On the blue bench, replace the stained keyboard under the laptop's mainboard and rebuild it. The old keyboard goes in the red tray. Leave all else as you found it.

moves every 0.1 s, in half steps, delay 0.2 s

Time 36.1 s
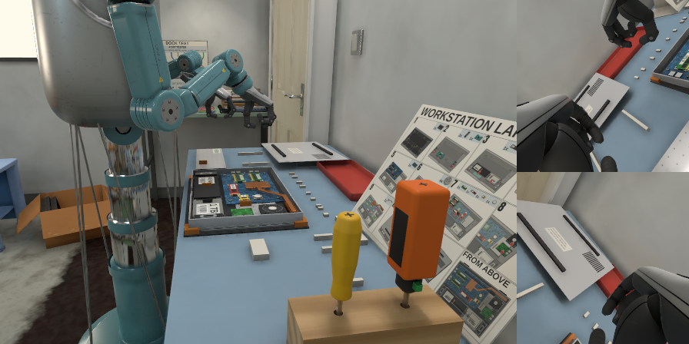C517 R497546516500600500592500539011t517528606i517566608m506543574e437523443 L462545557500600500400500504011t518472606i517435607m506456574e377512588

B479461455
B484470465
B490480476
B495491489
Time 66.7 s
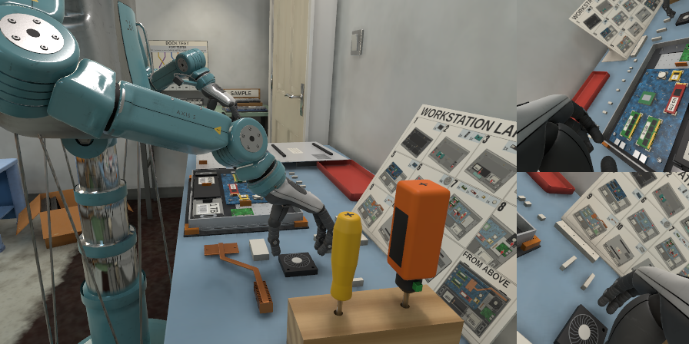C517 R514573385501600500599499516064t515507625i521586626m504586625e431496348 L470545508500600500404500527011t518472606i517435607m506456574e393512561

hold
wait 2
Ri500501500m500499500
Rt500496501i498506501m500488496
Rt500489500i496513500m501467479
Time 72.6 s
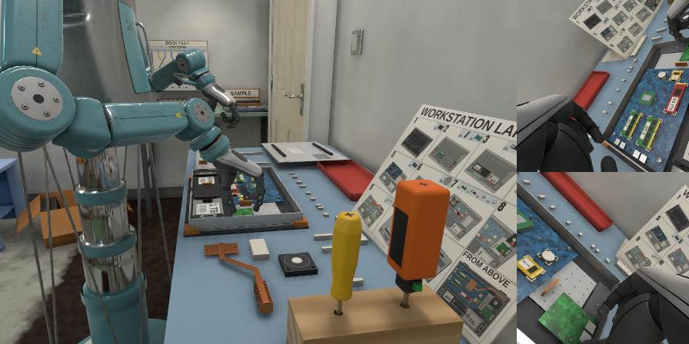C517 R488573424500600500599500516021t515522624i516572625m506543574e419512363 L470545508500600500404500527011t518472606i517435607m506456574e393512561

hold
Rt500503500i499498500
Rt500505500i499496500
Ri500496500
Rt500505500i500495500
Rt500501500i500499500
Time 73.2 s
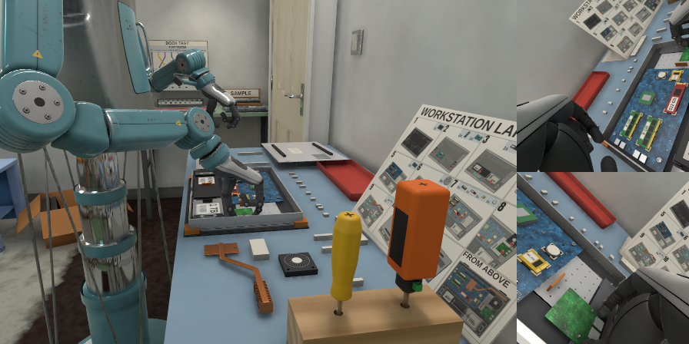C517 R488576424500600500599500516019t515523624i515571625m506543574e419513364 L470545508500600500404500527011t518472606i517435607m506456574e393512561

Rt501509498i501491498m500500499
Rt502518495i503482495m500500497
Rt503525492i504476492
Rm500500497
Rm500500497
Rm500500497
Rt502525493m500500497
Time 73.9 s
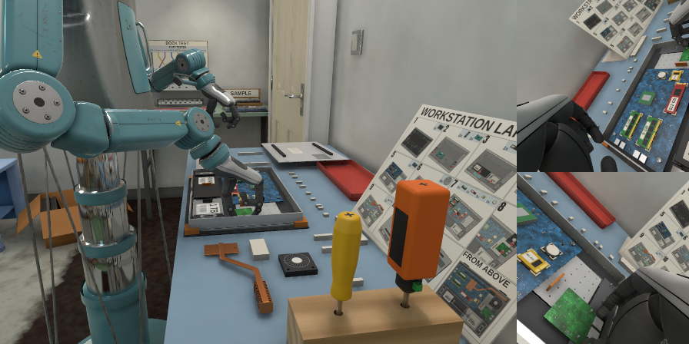C517 R488576424501600500599499516018t515523624i516570626m506543571e419513364 L470545508500600500404500527011t518472606i517435607m506456574e393512561

hold
Rm500500497
hold
Rm500500497
R498500500
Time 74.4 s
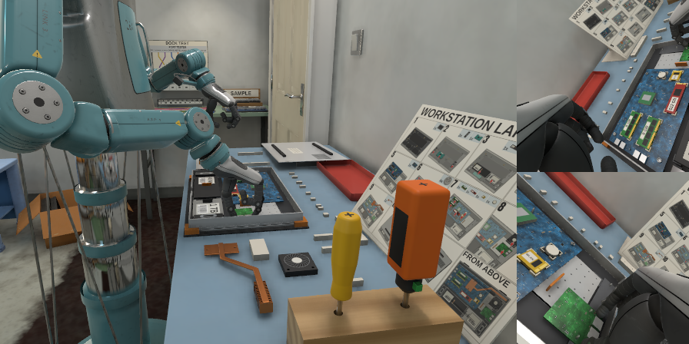C517 R488576424501600500599499515018t515523625i516570626m506543567e419513364 L470545508500600500404500527011t518472606i517435607m506456574e393512561

R498494500
R500486502m500501499
R500478502
R500472502
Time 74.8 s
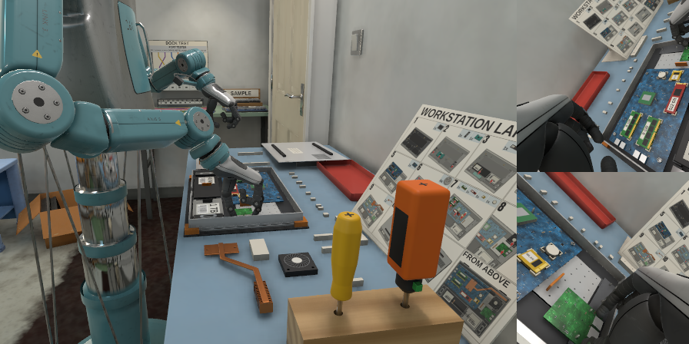C517 R488575424500600500599500515018t516523625i516570626m506543564e418513364 L470545508500600500404500527011t518472606i517435607m506456574e393512561

R500470500e511490487
R500474498e511490489
R500484500
R502492500
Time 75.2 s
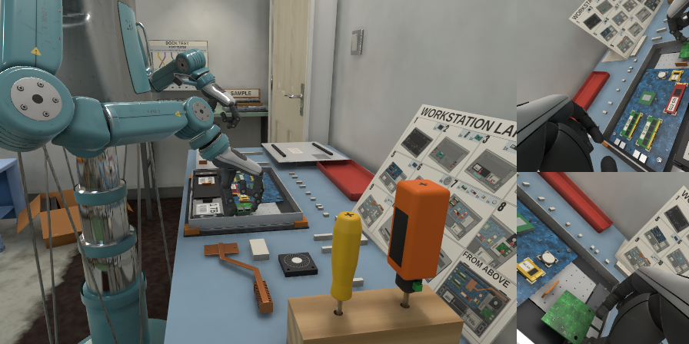C517 R488570424500600500599500516019t515523625i517570626m506544563e420511362 L470545508500600500404500527011t518472606i517435607m506456574e393512561

R502496500
hold
hold
hold
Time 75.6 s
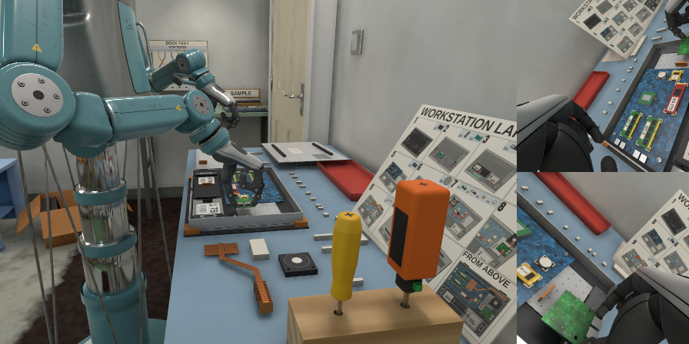C517 R488568424500600500599500516019t515523625i517570626m506544563e420511361 L470545508500600500404500527011t518472606i517435607m506456574e392512561

R509486493502500500500
R519474481
R539480460506502502500
R554492443508502503500
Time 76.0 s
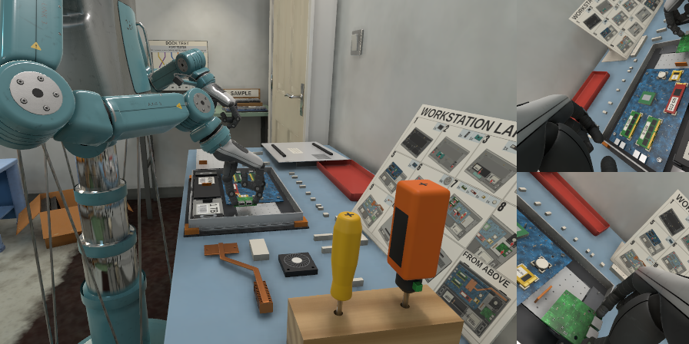C517 R489567424500600501599500516019t515523625i517570626m506544563e421510361 L470545508500600500404500527011t518472606i517435607m506456574e392512561

R564500434508502503500
R567502432508502503500
R564510436510504503500
R556518444508502501500
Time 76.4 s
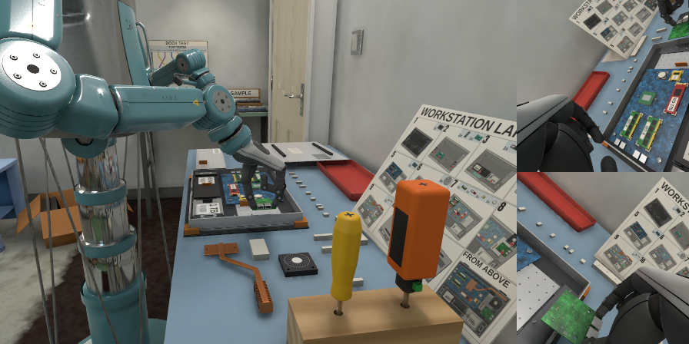C517 R499564413499600505599501515019t515523625i517570626m506544563e426505355 L470545508500600500404500527011t518472606i517435607m506456574e392512561

R539534460504502500500
R519550479
R507556492
R502550498500500498500
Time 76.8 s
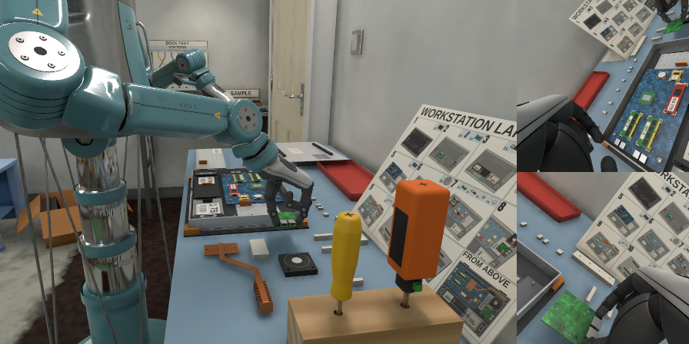C517 R511570401497599510599501513019t515523625i517570626m506544563e431501352 L470545508500600500404500527011t518472606i517435607m506456574e392512561

R500538500
R498528502
R498514500
R500504500
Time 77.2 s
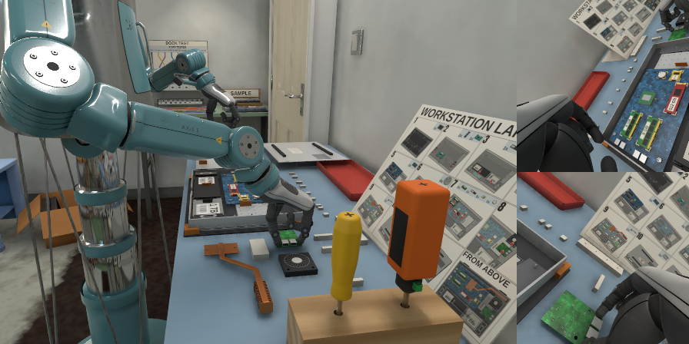C517 R511579401498599511599501513019t515523625i517570626m506544563e431504356 L470545508500600500404500527011t518472606i517435607m506456574e392512561

hold
R500502500
hold
Rt502522493i502479493
Rt501512497i500489497m500500504
Rt500500499i499500499m500498508
Rt500496500i499505500m500498508
Ri499505500m500500506
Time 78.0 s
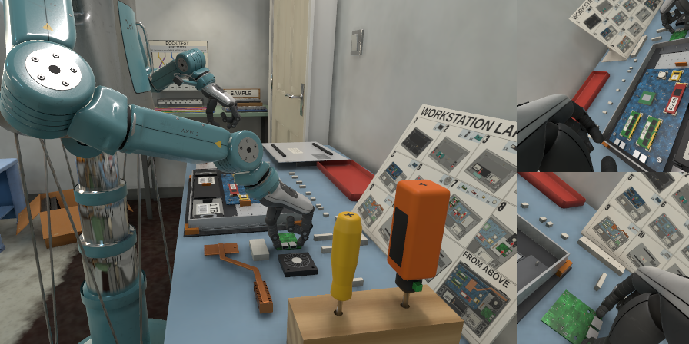C517 R511580401498599510599500513019t515523625i517570626m506544564e431505357 L470545508500600500404500527011t518472606i517435607m506456574e392512561

Rt500496500i499505500m500501504
Rt500497500i499504500
Ri500501500
R500490500i500499500
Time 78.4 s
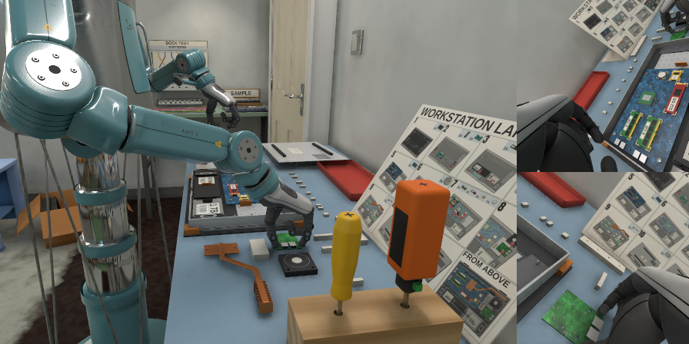C517 R511580401498599510599501513023t515520624i515574625m506543572e431505357 L470545508500600500404500527011t518472606i517435607m506456574e392512561

R500472500
R500460500t500501500
R500456500
R500464500
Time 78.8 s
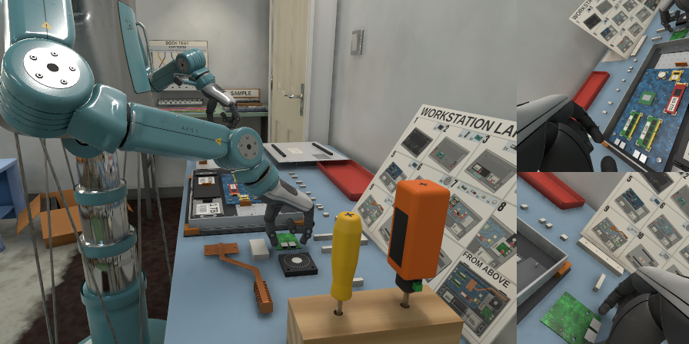C517 R511578401498599510599501513026t515518624i515575625m506543574e431504356 L470545508500600500404500527011t518472606i517435607m506456574e392512561

R500480500
R500492500
hold
hold
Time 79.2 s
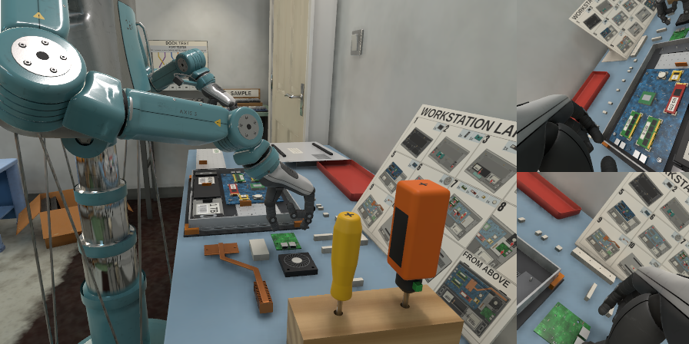C517 R511571401498599510599501513025t515519624i515575625m506543574e430502353 L470545508500600500404500527011t518472606i517435607m506456574e392512561

hold
Rt500499501i500501501m500500501
Rt500493501i501509502m500500509
Rt500482501i503520501m498513533
Rt500474499i502525499m497542547
Rt500476498i505520498m498555540
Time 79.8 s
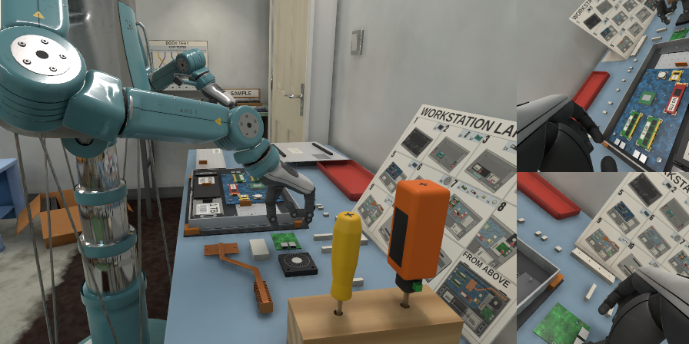C517 R511570401498599510599501513028t515517625i515578626m506543577e431502353 L470545508500600500404500527011t518472606i517435607m506456574e392512561

Rt500485497i504512497m500545517
Rm501527502
Rm500513499
Rm500507500
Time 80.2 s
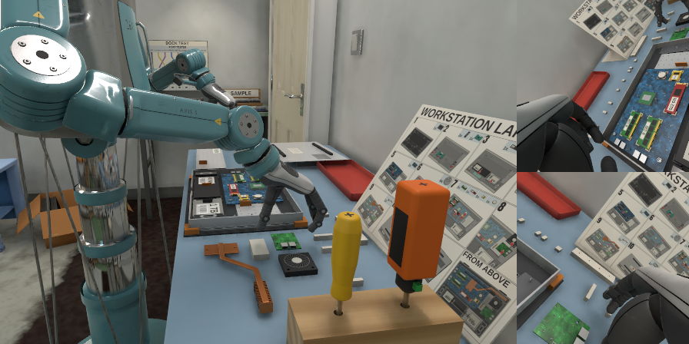C517 R511571401498599510599501513094t515490624i520603625m504593626e431502353 L470545508500600500404500527011t518472606i517435607m506456574e392512561

hold
hold
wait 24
R502476494500504500500t500504501i500501500m500499500
R507450486500510500500t500512502i500496500m500493500e505478478
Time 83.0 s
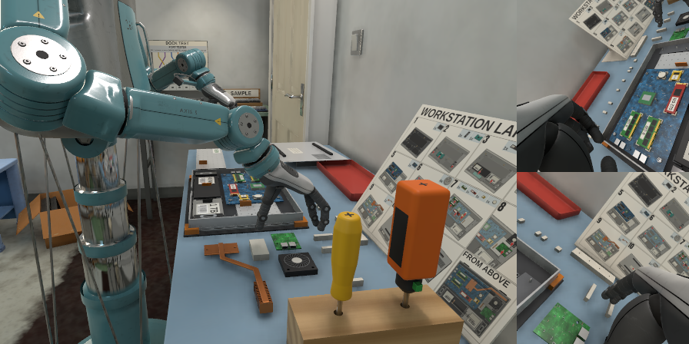C517 R511571401498599510599501513096t515488623i521602625m504606625e431502353 L470545508500600500404500527011t518472606i517435607m506456574e392512561

R514428471500518502500t500517501i500491500m500488500
R519418459498526502500t500514501i500489500m500488500
R521412453498532502500t500510500i500490499m500488500
R519412453498532502500i500497500m500494500
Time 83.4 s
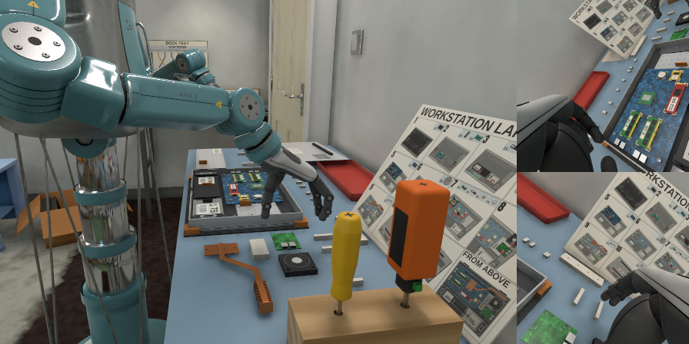C517 R513562398498599511600501506085t515498625i521597626m504600625e431498349 L470545508500600500404500527011t518472606i517435607m506456574e393512561

R521414453498532502500i500496500m500495500
R521414451498532502500t500502500i500499500m500499500
R523418447498534502500t500509500i500493500m500498500
R526422444496534502500t499500500i501500500m500499500
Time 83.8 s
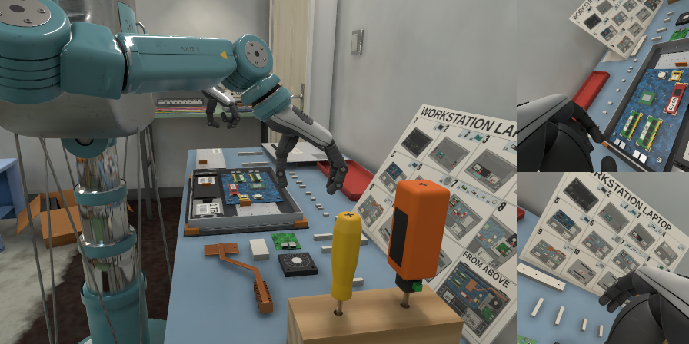C517 R516545389500600510599502485066t515508625i521589626m504589625e433492345 L470545508500600500404500527011t518472606i517435607m506456574e393512561

R528434440496534502500t500508500i500495500m500496500
R528448438498536502500t500496500i500501500m500498500
R524464445498536502500t500496500
R521476453496536502500
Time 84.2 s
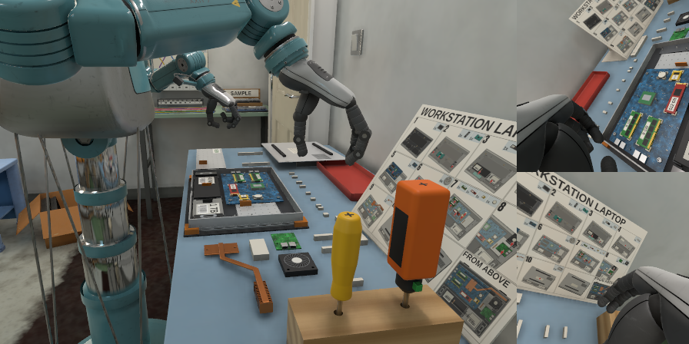C517 R522527376501600507591502459059t515512625i521585626m504587625e438487343 L470545508500600500404500527011t518472606i517435607m506456574e393512561

R521482455496536502500
R521486453498536502500
R521490451498538502500
R521494449496538502500
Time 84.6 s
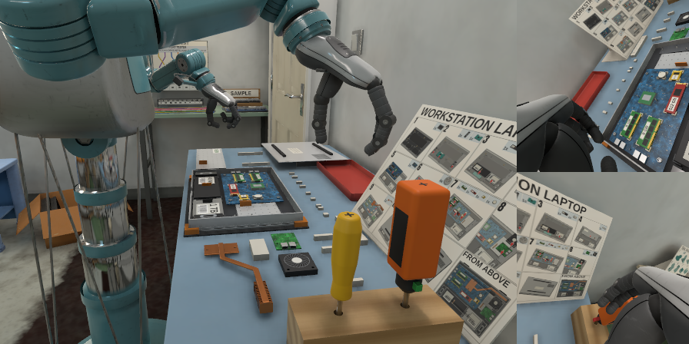C517 R527521365501600506577503436061t515509625i521585626m504585625e443487346 L470545508500600500404500527011t518472606i517435607m506456574e393512561

R523496449496536502500
R523498447496536502500
R523500447496536502500
R523500447496536502500
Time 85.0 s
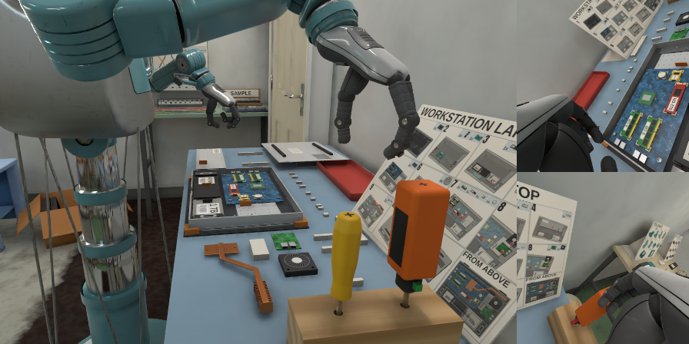C517 R531519356501600504560503420062t515508625i521585626m504585625e449487350 L470545508500600500404500527011t518472606i517435607m506456574e393512561

R525500448498538502500
R523500447498536500500
R519500457496528500500
R514500469496520500500
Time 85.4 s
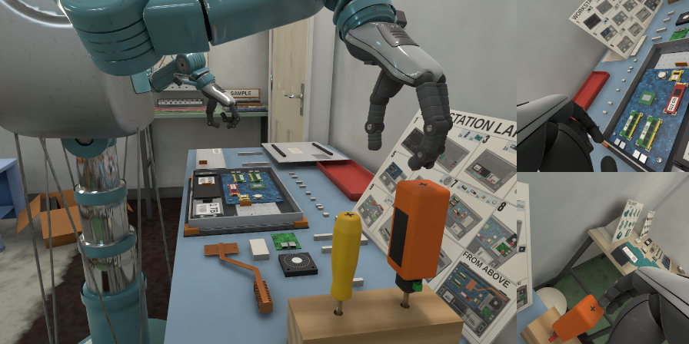C517 R537519343500600502533502406062t515508625i521585626m504585625e457485355 L470545508500600500404500527011t518472606i517435607m506456574e393512561

R509500483498514500500
R505500490
hold
hold
